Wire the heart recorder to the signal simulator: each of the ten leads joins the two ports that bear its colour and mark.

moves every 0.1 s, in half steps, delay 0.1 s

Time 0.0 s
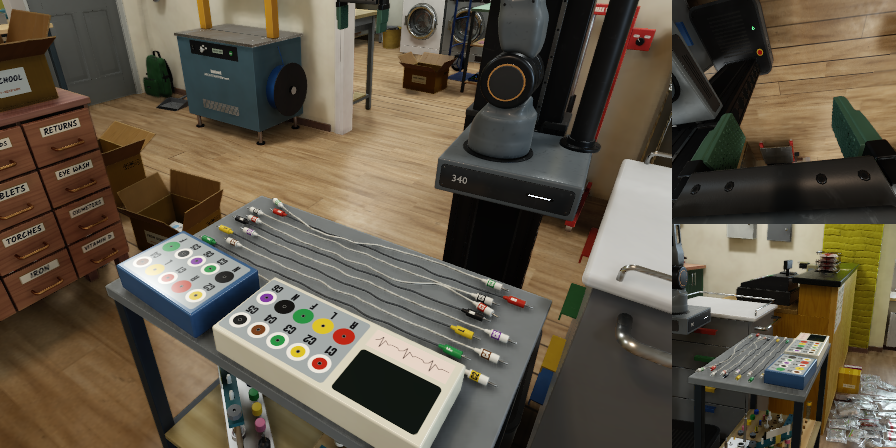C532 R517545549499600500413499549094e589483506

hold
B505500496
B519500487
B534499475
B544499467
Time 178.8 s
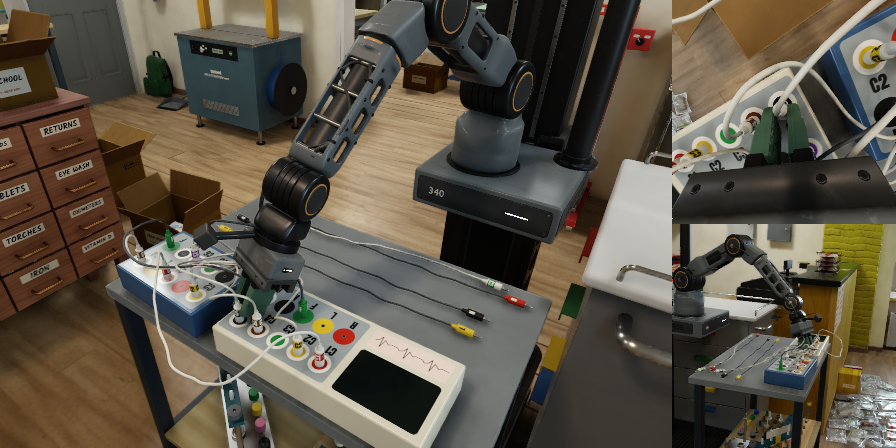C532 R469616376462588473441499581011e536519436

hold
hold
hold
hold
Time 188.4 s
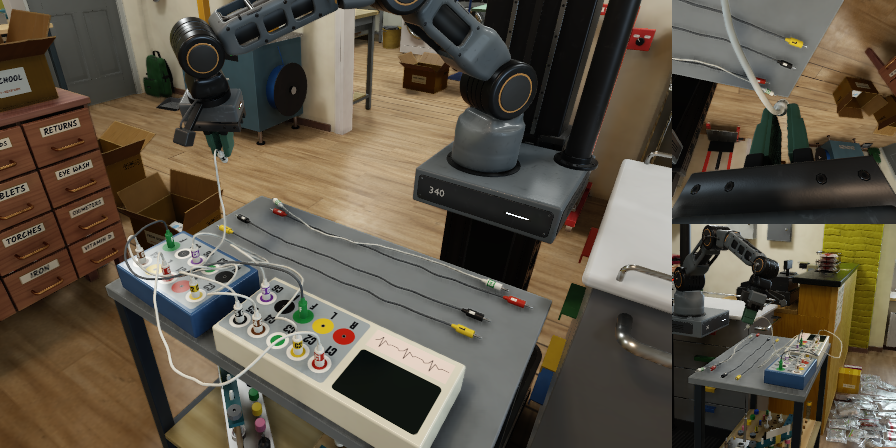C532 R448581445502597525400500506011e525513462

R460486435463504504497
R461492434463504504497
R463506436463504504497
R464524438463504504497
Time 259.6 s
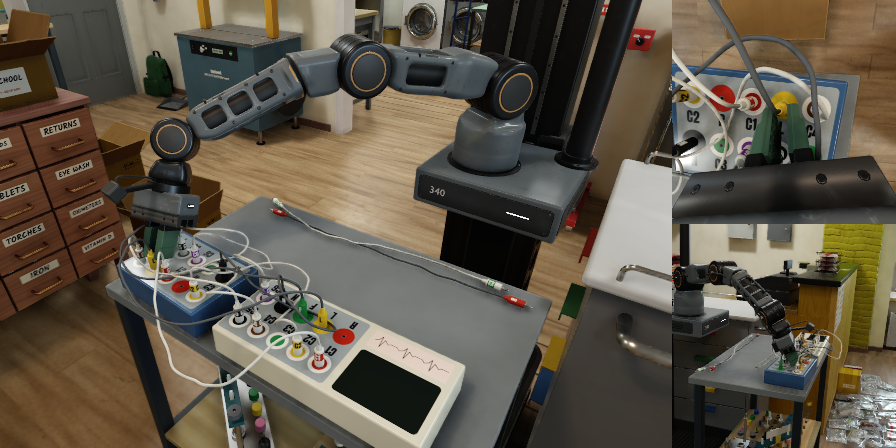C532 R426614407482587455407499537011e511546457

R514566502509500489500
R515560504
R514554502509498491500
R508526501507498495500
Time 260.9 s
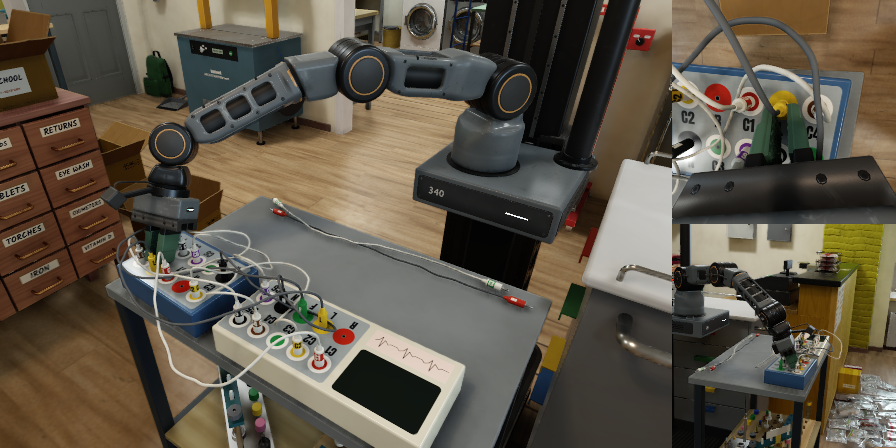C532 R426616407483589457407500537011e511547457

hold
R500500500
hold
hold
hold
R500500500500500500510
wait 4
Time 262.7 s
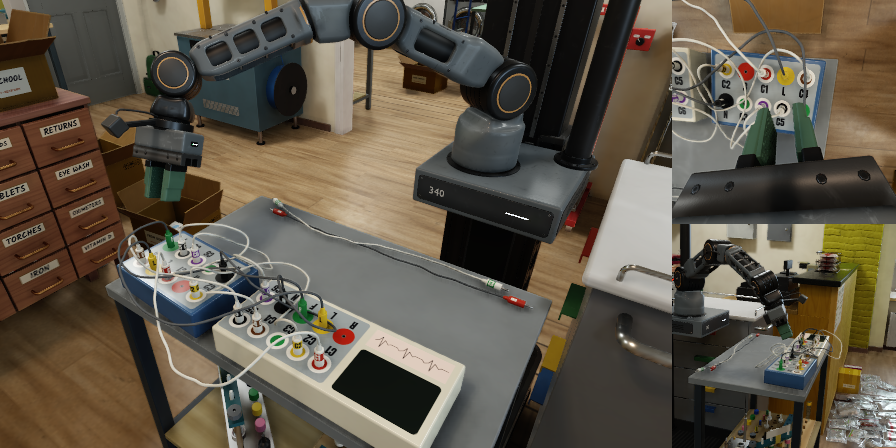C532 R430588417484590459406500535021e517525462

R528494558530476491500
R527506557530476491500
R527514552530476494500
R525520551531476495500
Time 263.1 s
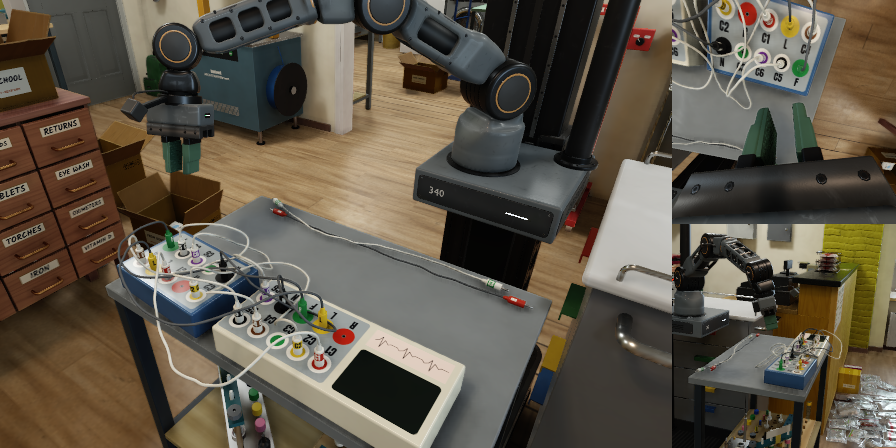C532 R436584429495597476402500519021e519520465

R524522549532476497500
R524524549532476497500
R526522548530476498500
R526522548530476501500
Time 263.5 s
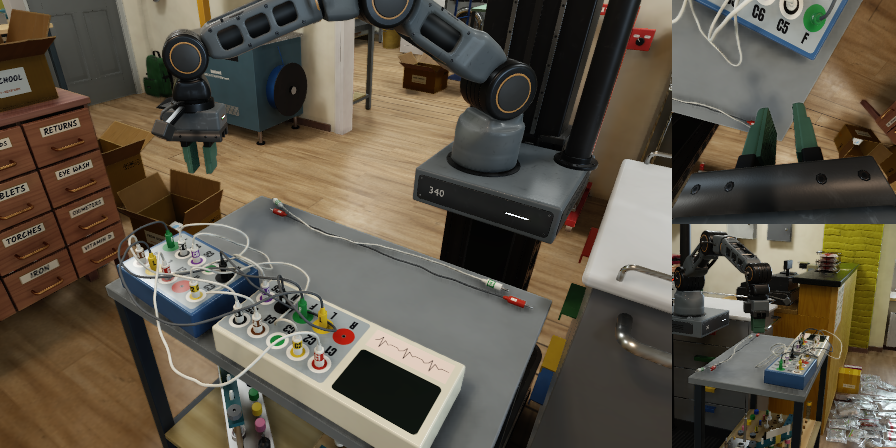C532 R441589440500600498400500501021e520518465

R523522547531476503500
R523522547529476504500
R525522546531478505500
R526522545530478508500
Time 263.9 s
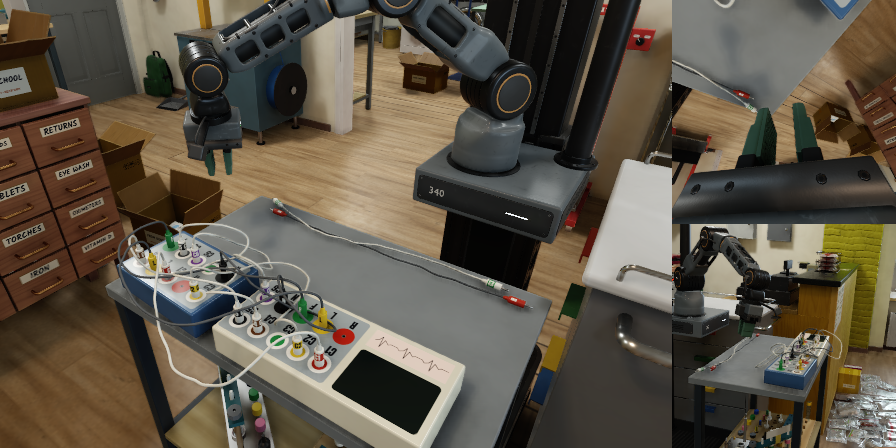C532 R447594450496598520402500482021e524513464

R525522543530476508500
R525522543530476508500
R524522544528476509500
R525524543528476512500
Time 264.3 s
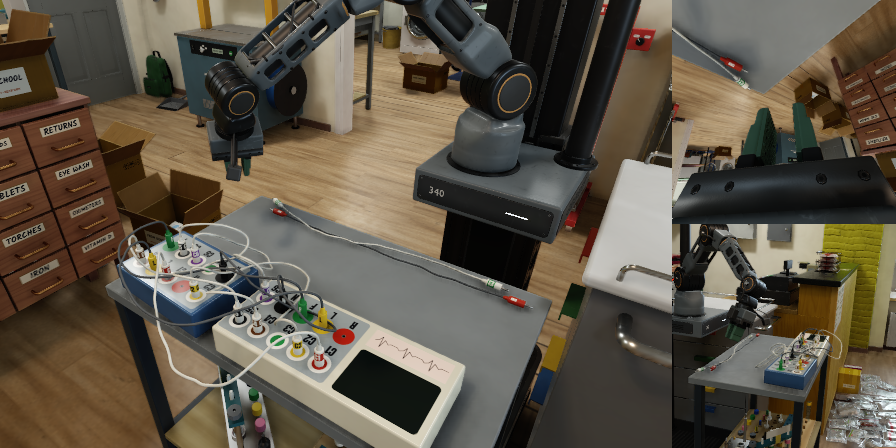C532 R452598460485590540406500465021e528509464

R525524543528478515500
R525526543528478515500
R528528547529480517500
R530532547530484518500
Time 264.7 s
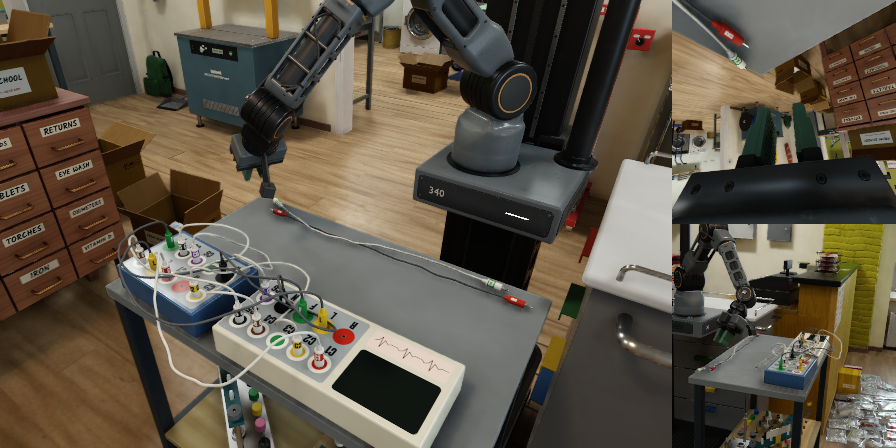C532 R458604470468578554414500450021e531506464

R532538546531490520500
R532544546532496522500
R527552542528498519500
R520560532523500516500
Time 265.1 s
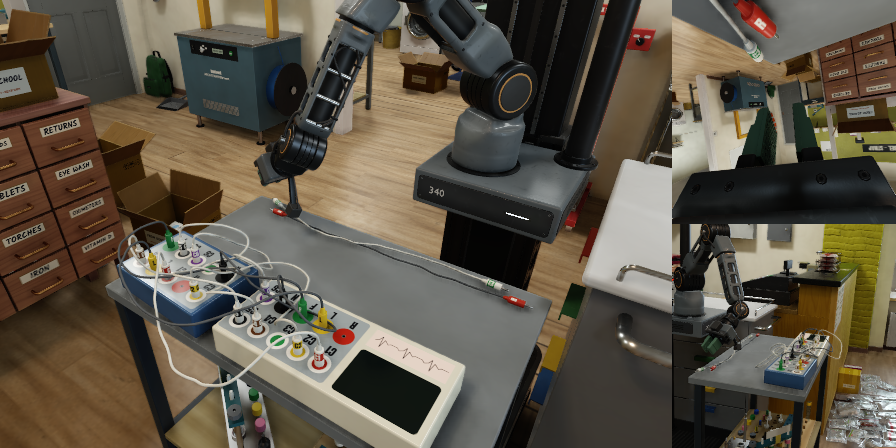C532 R465612480454559566418500443021e528510462

R514548520515500511500
R507522507
hold
R500500500
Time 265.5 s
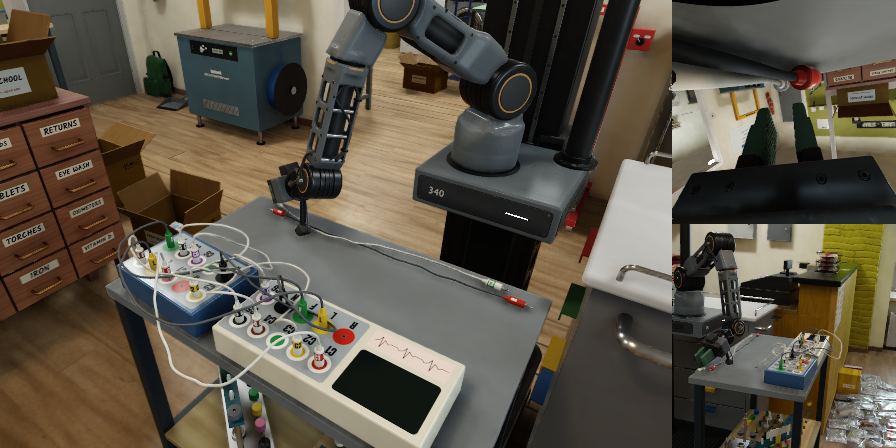C532 R468622485449547572418500443021e521519460

hold
hold
R496508498500498500500
R494518495
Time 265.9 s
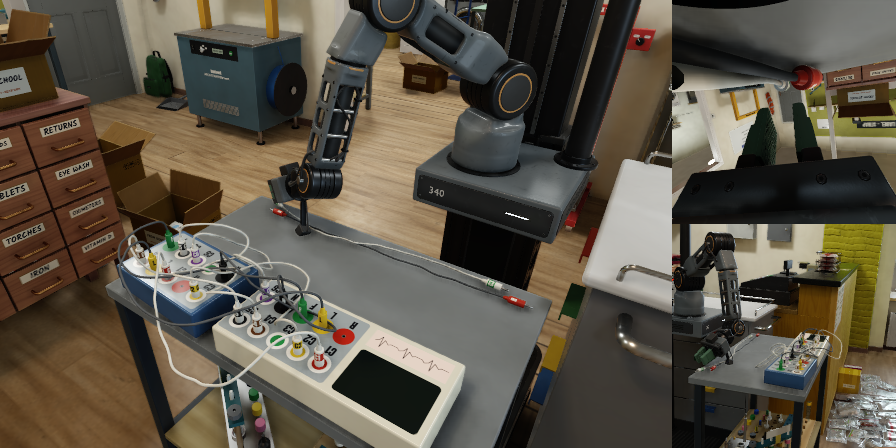C532 R468622485449547572418500443021e521519460

R497522495500498500500
R499518498
R500514500
R500510500
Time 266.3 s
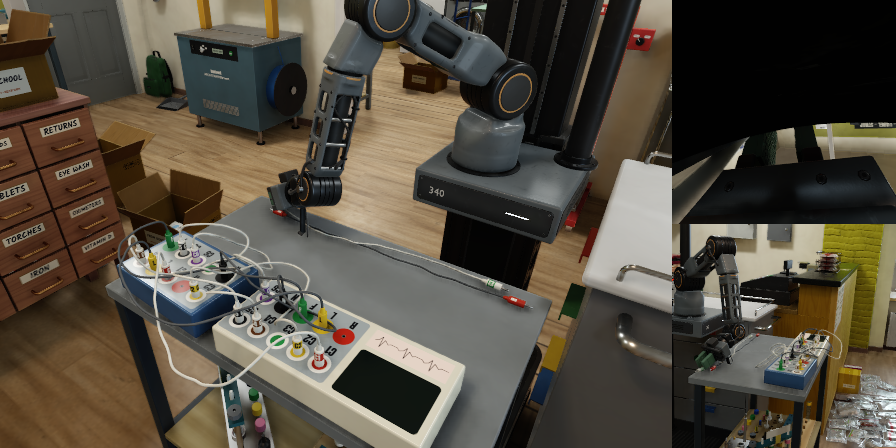C532 R468626484448547572419500442021e519522459

hold
hold
hold
R500500500500500500487
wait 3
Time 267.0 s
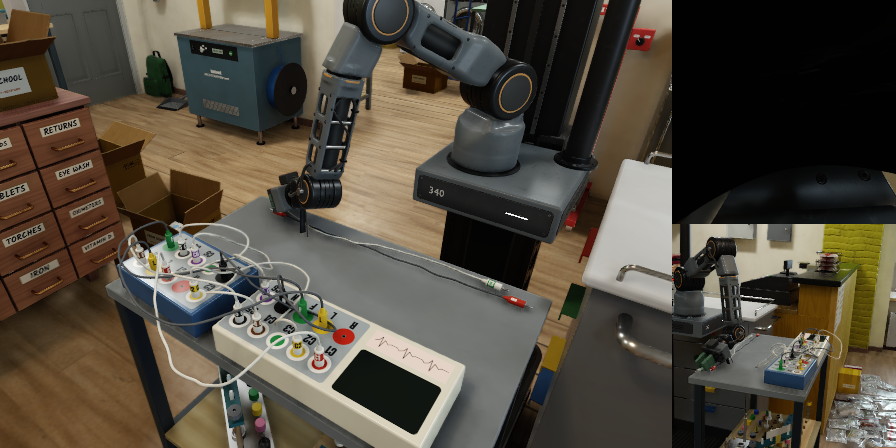C532 R468627484448547572419500442021e519523459

hold
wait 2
R500500500500500500496
R499480498499502498500
R499446498495504496500
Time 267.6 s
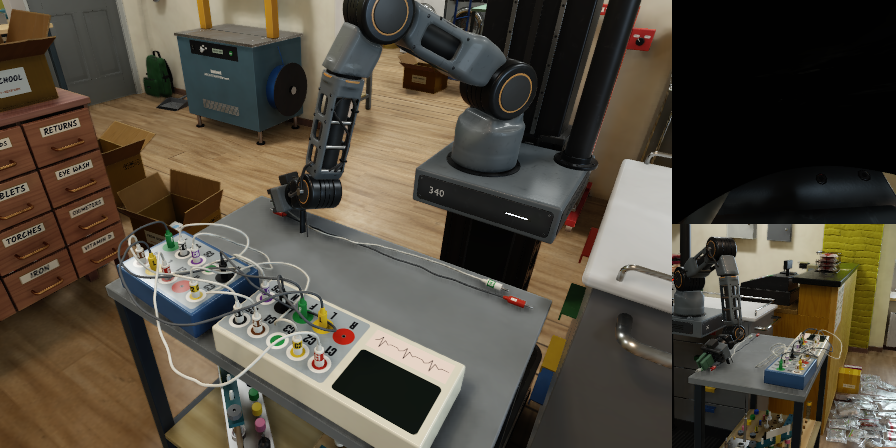C532 R468627484448547572419500442011e519523458

R498420494488510494500
R494414487483518490500
R490418478479522488500
R488426472476524487500
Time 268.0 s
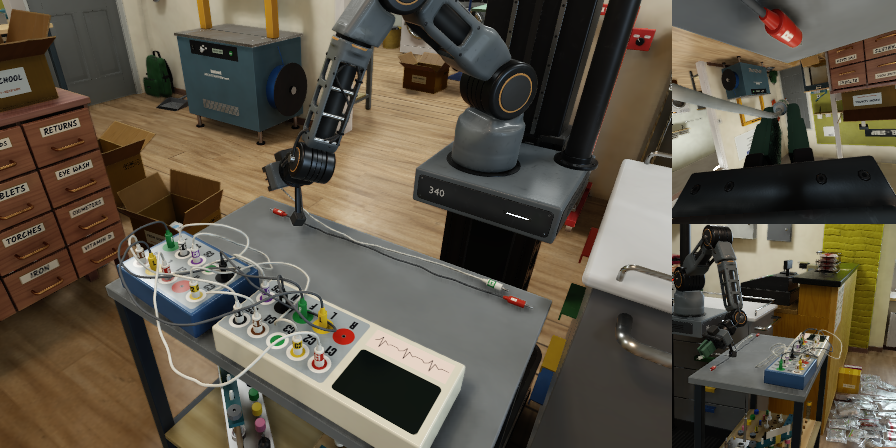C532 R467612483456555571415500448011e527511462

R488432465476524487500
R487440458475524488500
R487448450473524489500
R487454446472524491500
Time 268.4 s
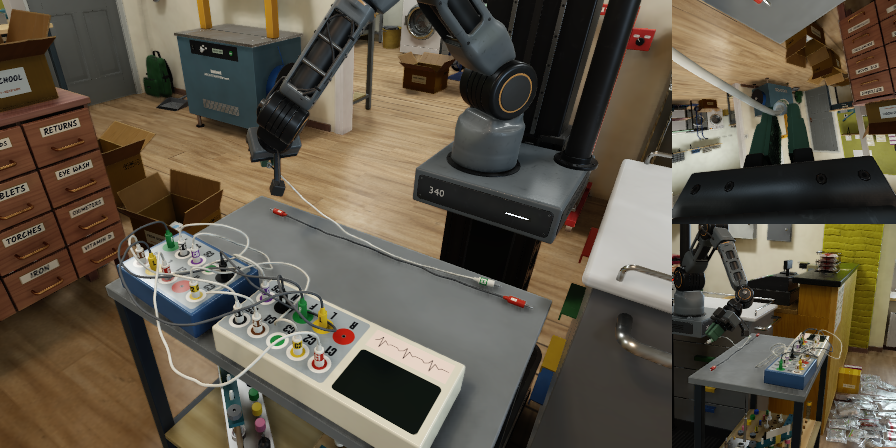C532 R464597475474570566407500463011e534503464

R484460443472524491500
R485466440473524492500
R485472440472524495500
R485476437471524496500
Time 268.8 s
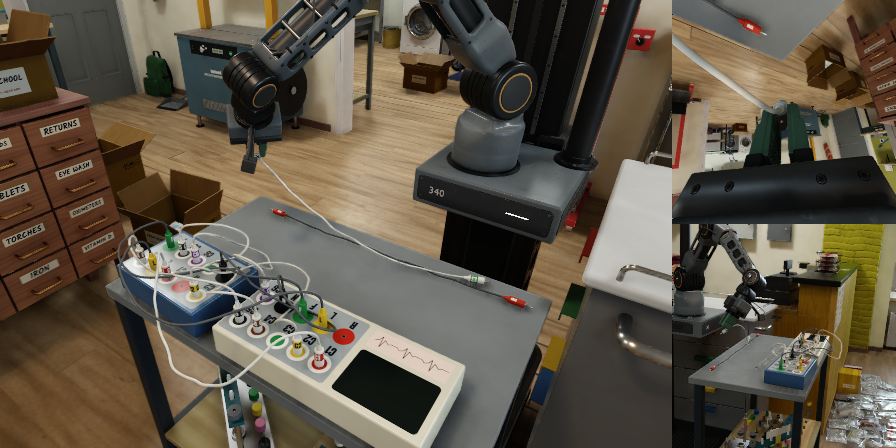C532 R461588463490584553402500481011e534503463

R485480437472524498500
R486484439473524499500
R486484439471524501500
R486486439471524501500
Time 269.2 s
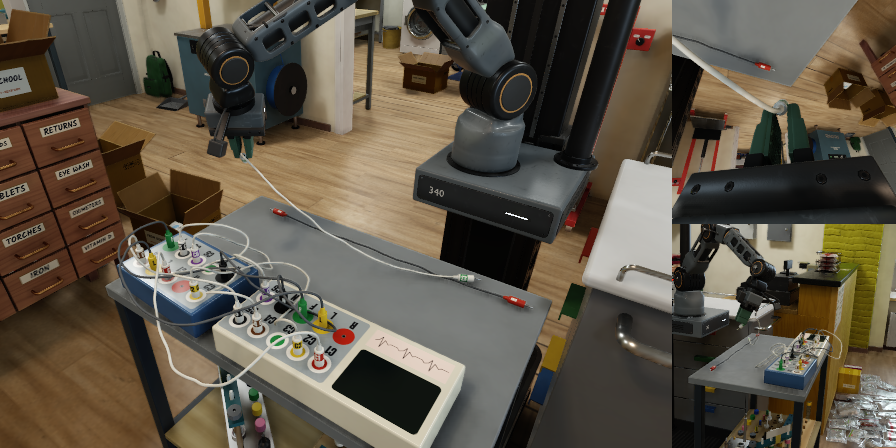C532 R458584450498593537400500496011e531506462

R486486439472524502500
R488486438471524503500
R490486436470524506500
R490486436473524507500
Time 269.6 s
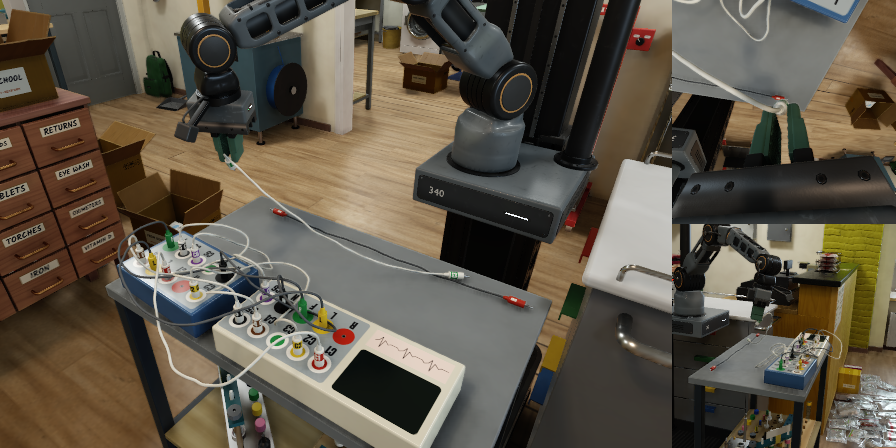C532 R455580435502599514401500517011e529509460

R490492436473524507500
R490498436472524509500
R491510438474524511500
R490524441474524511500
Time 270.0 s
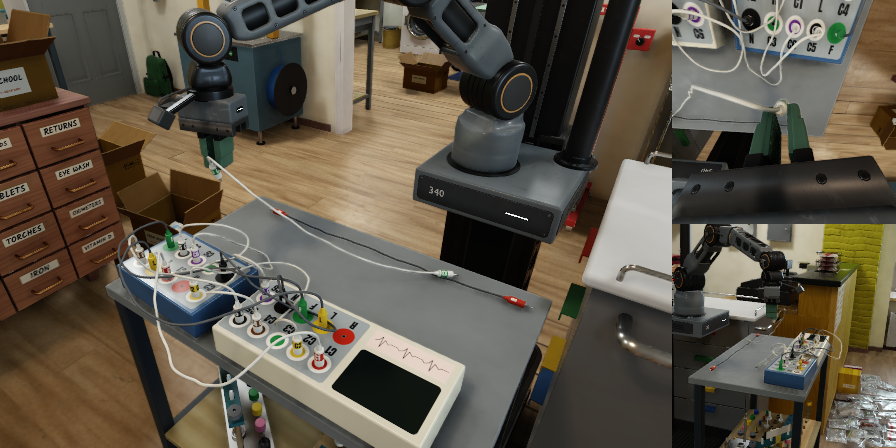C532 R453578421497600493406500535011e529509459

R492544450472522512500
R494562463471518515500
R496578476473512517500
R497592485473506517500
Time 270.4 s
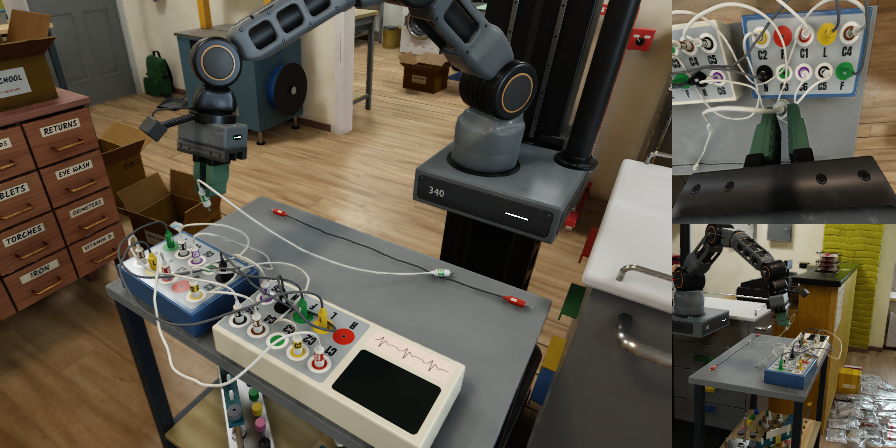C532 R451587410486596475413500550011e530510457

R495594493478502513500
R496582498487502509500
R498558497
R499526498
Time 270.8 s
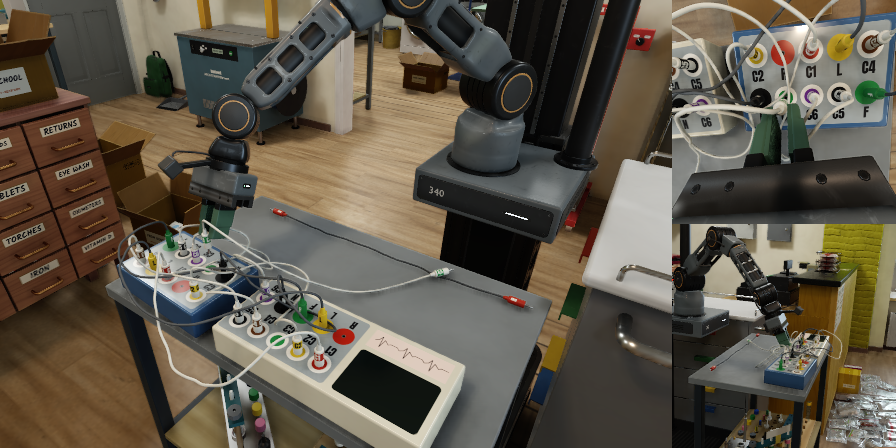C532 R450606408476589461415500553011e526514457

hold
hold
hold
hold
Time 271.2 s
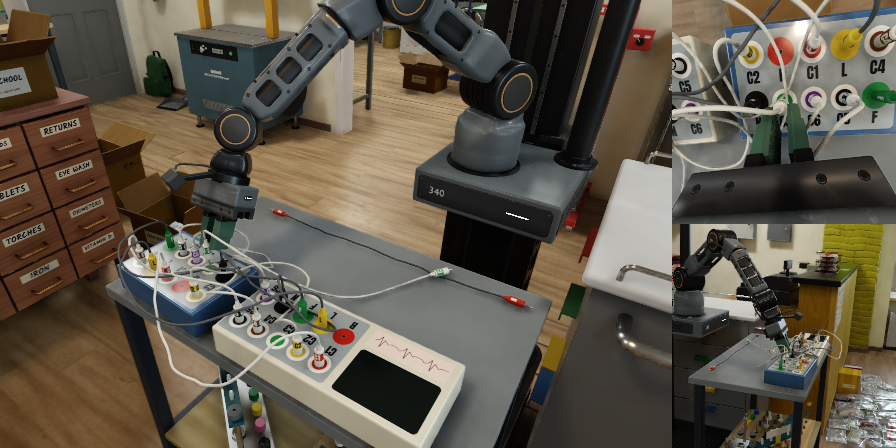C532 R450609408475589461415500553011e525516456

hold
hold
hold
hold
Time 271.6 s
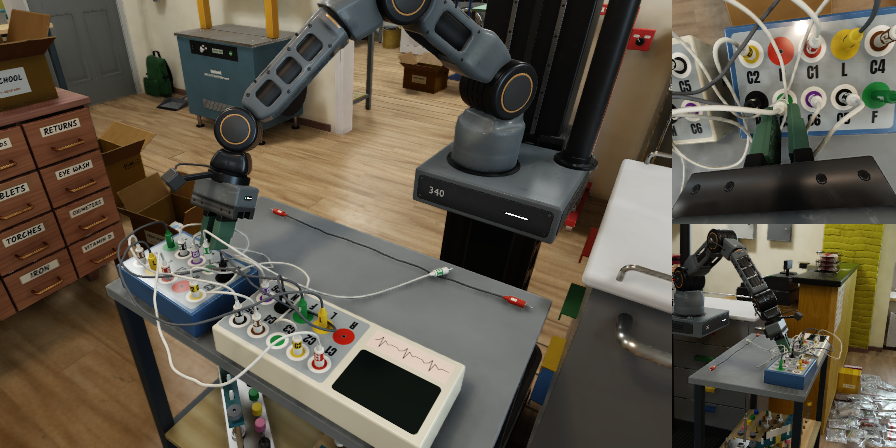C532 R450609408475589461415500553011e525516456

hold
R503510500498500501500
R505516497
R498514480
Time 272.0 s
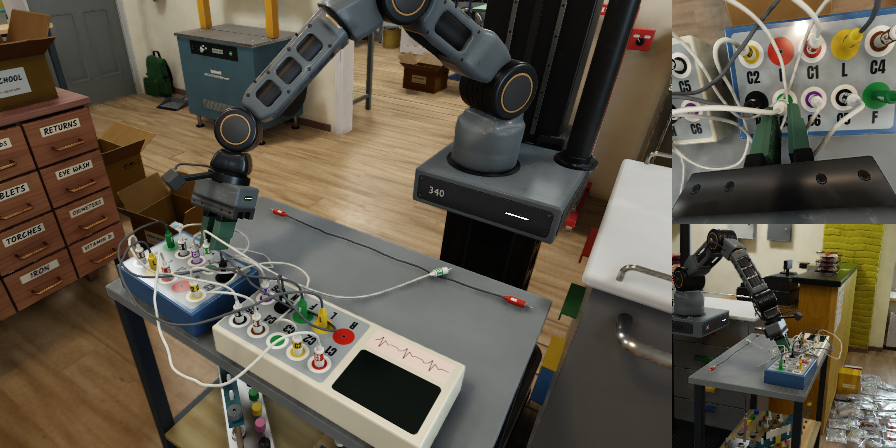C532 R450610408475588460415500553011e525516456

R489504464
R489502471
hold
R505500518
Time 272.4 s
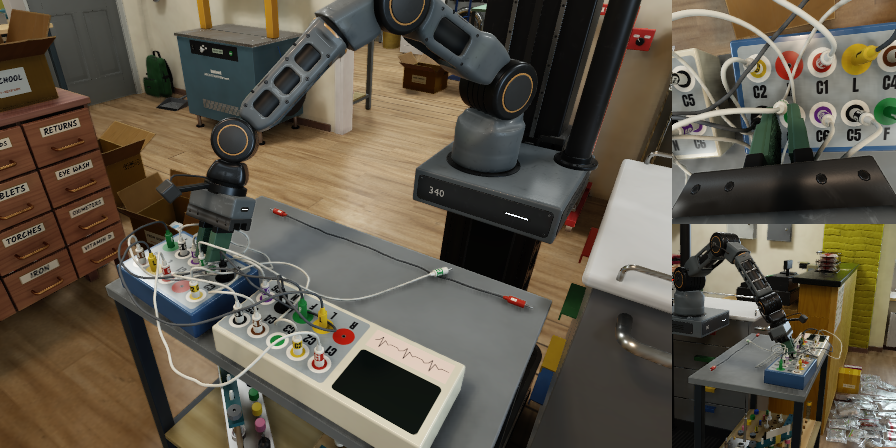C532 R449612403475588460415500553011e524519454

R510500542
R505498553
R496498547
R483500539
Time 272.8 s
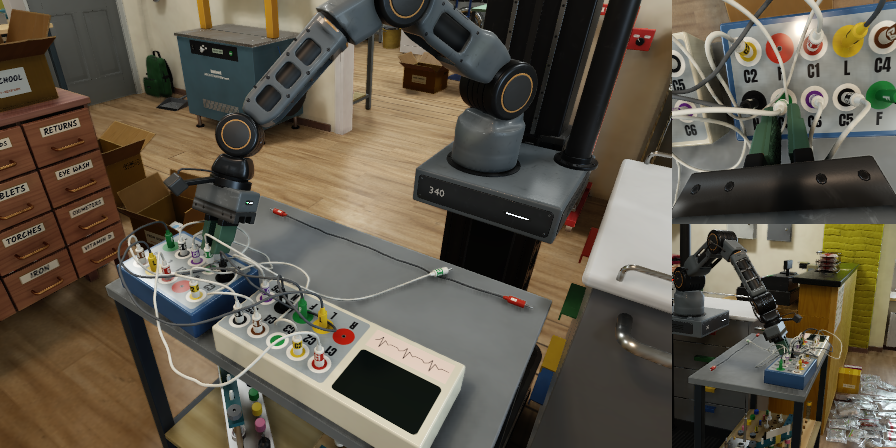C532 R450612408475588460415500553011e524516457

R475500530
R480500517
R494500502
R510500486
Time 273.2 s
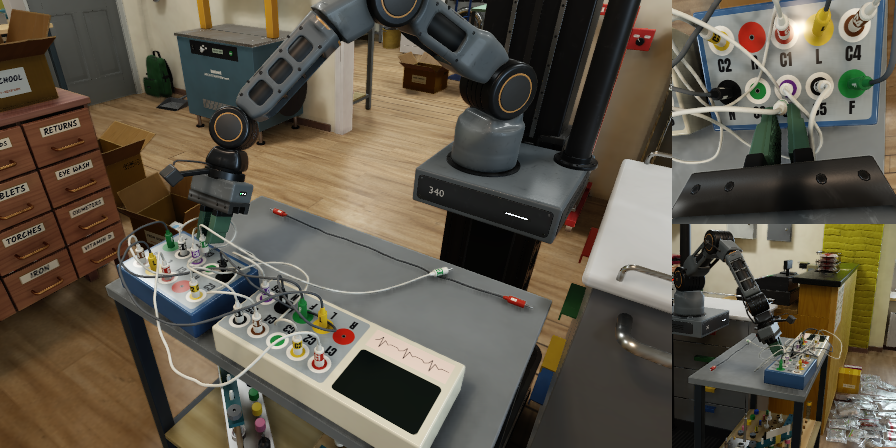C532 R446611416475588460415500553011e522517460

R519498472
R520498462
R515496463
R506496477
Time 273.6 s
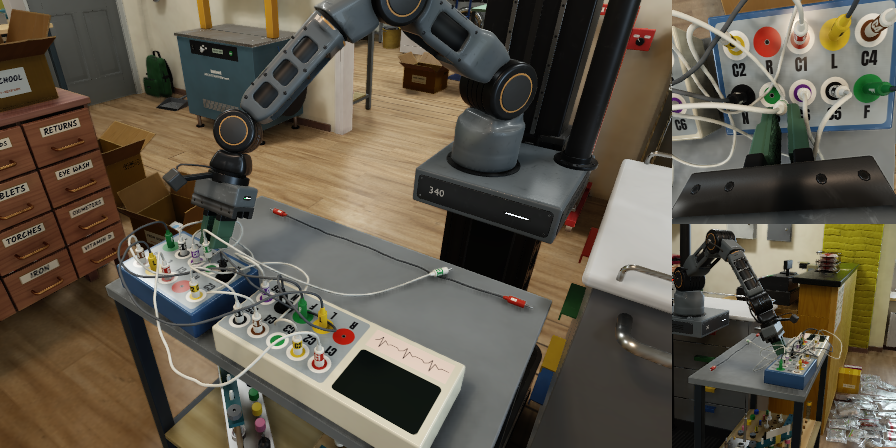C532 R449611411475588460415500553011e524516458

R501498492
hold
hold
R504502485
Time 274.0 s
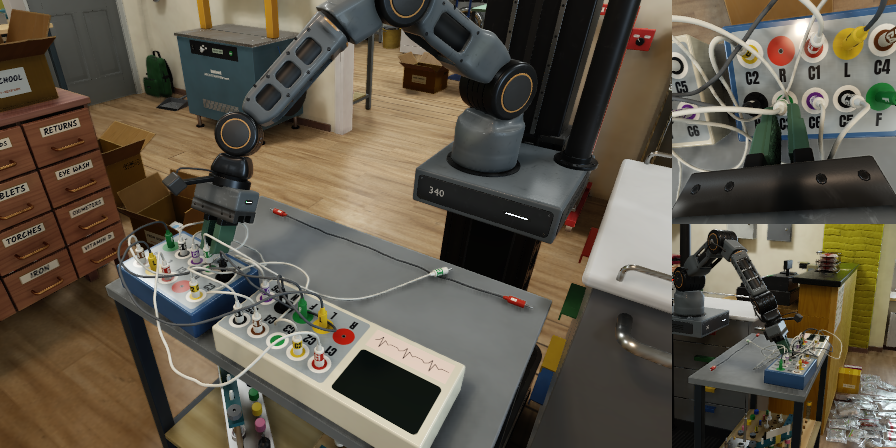C532 R450611408475588460415500553011e524517456

R508504473
R505504479
R500502497
R492500520
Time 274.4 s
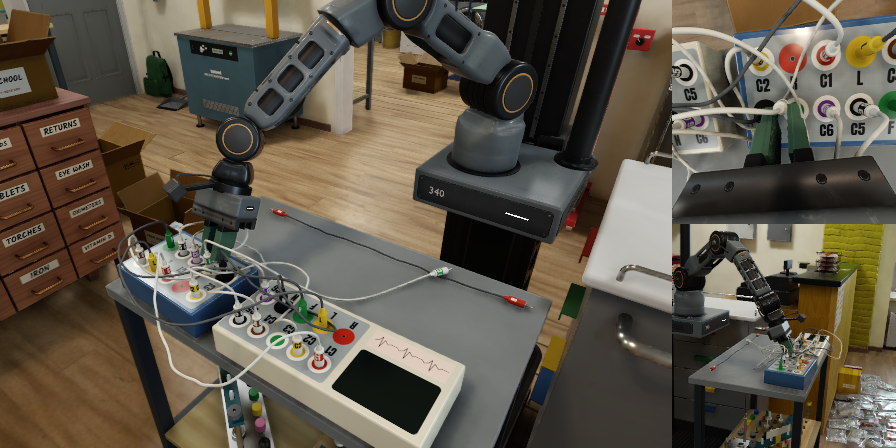C532 R451612404475588460415500553011e525517454

R485500537
R486500544
R491500543
R478500542
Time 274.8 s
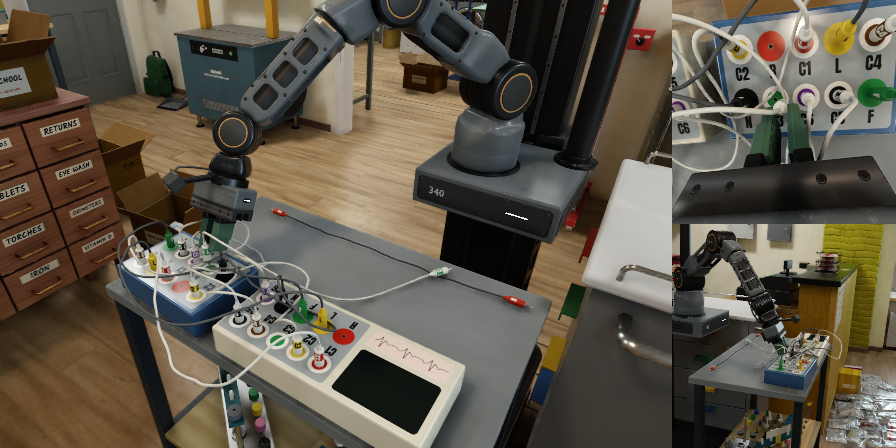C532 R448612411475588460415500553011e524517457

R460500540
R467500526
R490500507
R520500483
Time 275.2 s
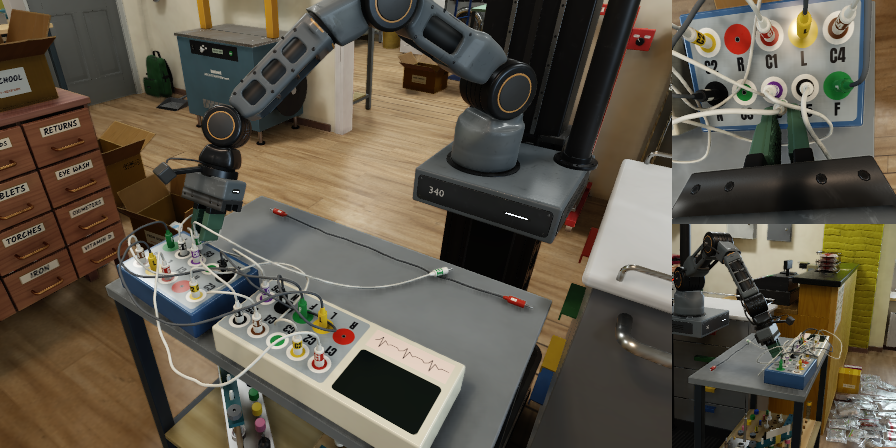C532 R442612418475588460415500553011e521519461

R539500468
R533500460
R519500460
R508500470
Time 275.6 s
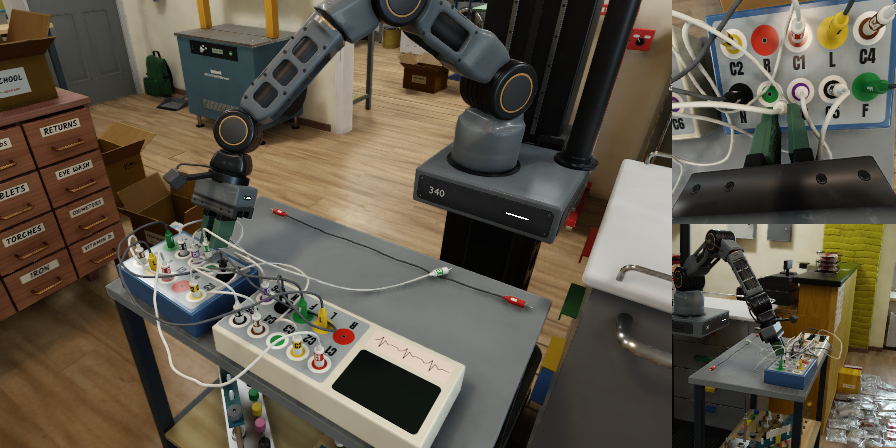C532 R448612412475588460415500553011e523517458

R506500481
R503500491
hold
hold
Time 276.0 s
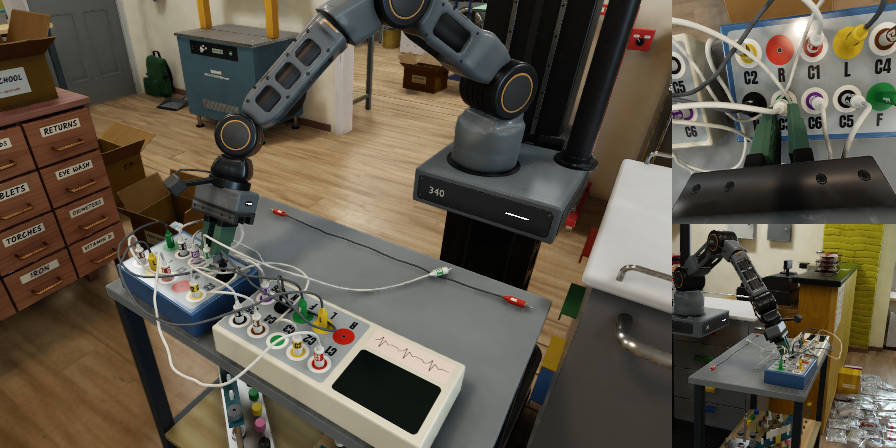C532 R450612408475588460415500553011e524517456

hold
R503506500
R503512500
R500518500
R501522502
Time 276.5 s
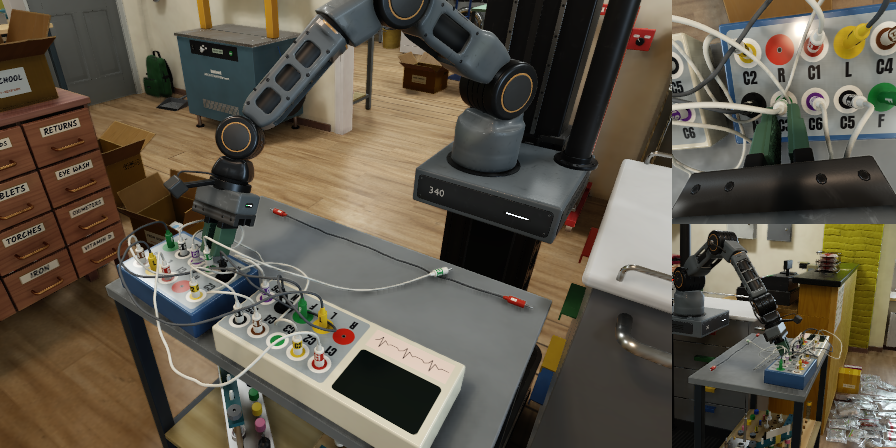C532 R450613408474588460415499553011e524517456

R501520502
R503514500
hold
hold
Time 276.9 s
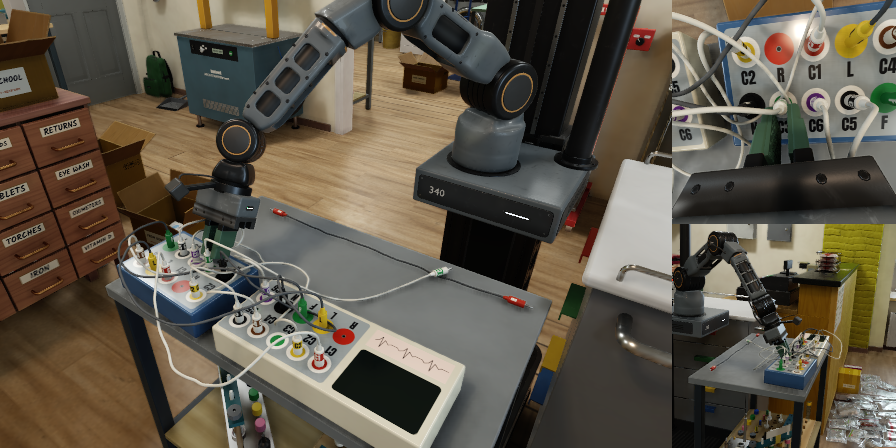C532 R450614408474588459415499553011e523518456

R503514500
R504524502504498495500
R507534503505498494500
R507544503507500493500
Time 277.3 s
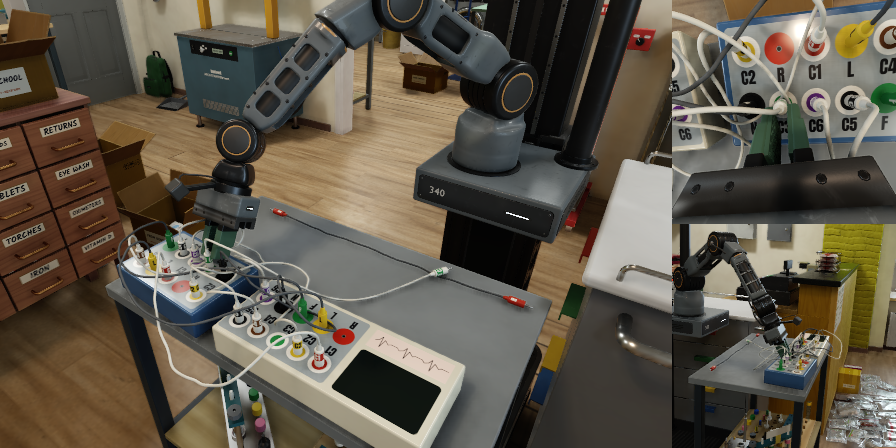C532 R450614408474588459415500552011e523518456

R509554503508500490500
R509546503
R509542503
R506522501505500494500
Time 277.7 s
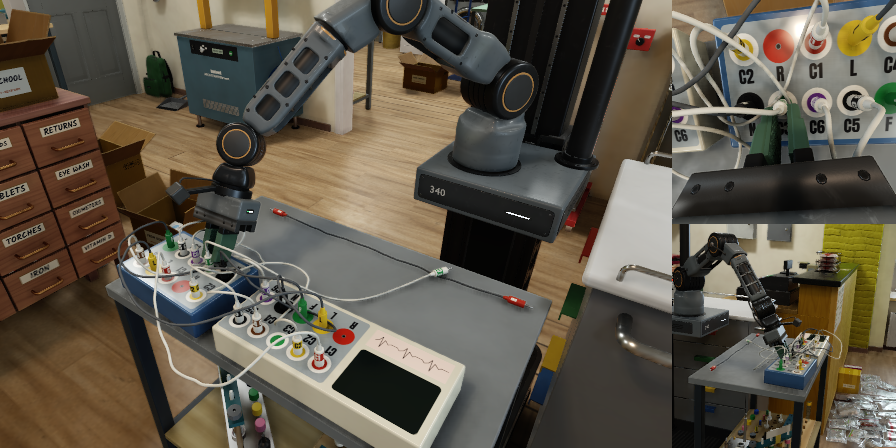C532 R450615408474588459415500553011e522519456

R503504500503500498500
R502500499
R502498499
hold
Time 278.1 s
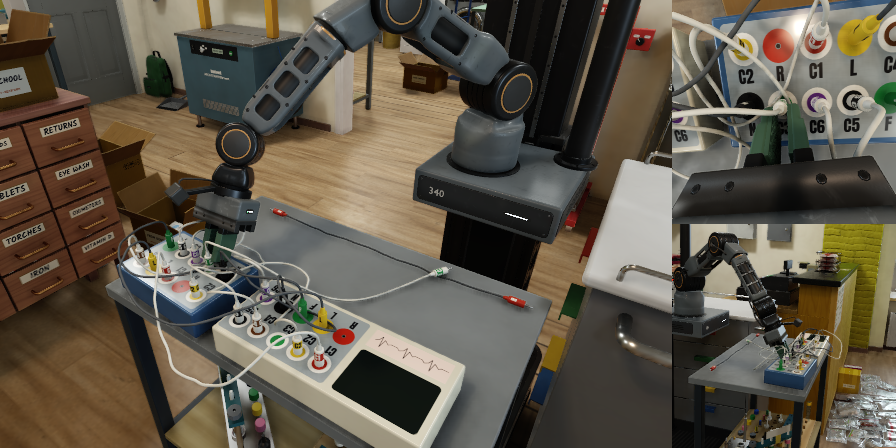C532 R450615408475588461415499553011e523519456

hold
R501498502499500498510
hold
hold
hold
